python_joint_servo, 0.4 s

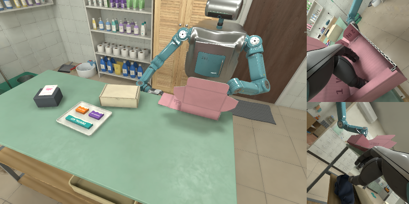R joints 27 37 -16 64 124 -79 -105, 474 -243 709, 15 68 -72, 15 70 69, 39, tips 15 20 125, 21 74 125, 4 74 125. L joints 56 24 -44 95 68 -78 -42, 522 65 797, 10 -1 -100, -6 100 -1, 76, tips 14 -1 124, 21 -91 125, 4 -92 125. Torso joints 208. Base. Camera 1382 25 1465, -73 -28 -63, -38 92 3
right.servo_j([0.463, 0.646, -0.280, 1.122, 2.170, -1.383, -1.828])
right.gripper.move(0.039)
right.move_thumb(0.015, 0.020, 0.125)
right.move_index(0.021, 0.074, 0.125)
right.move_middle(0.004, 0.074, 0.125)
left.servo_j([0.979, 0.419, -0.763, 1.650, 1.192, -1.368, -0.736])
left.gripper.move(0.076)
left.move_thumb(0.014, -0.001, 0.124)
left.move_index(0.021, -0.091, 0.125)
left.move_middle(0.004, -0.092, 0.125)
torso.move(0.208)
base.move(0.000, 0.000, 0.000)

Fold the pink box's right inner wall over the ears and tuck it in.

right.servo_j([0.431, 0.708, -0.240, 1.277, 2.189, -1.348, -1.709])
right.move_thumb(0.015, 0.019, 0.124)
left.servo_j([0.974, 0.418, -0.770, 1.641, 1.186, -1.365, -0.741])
left.gripper.move(0.077)
left.move_thumb(0.016, -0.001, 0.125)
left.move_index(0.021, -0.093, 0.125)
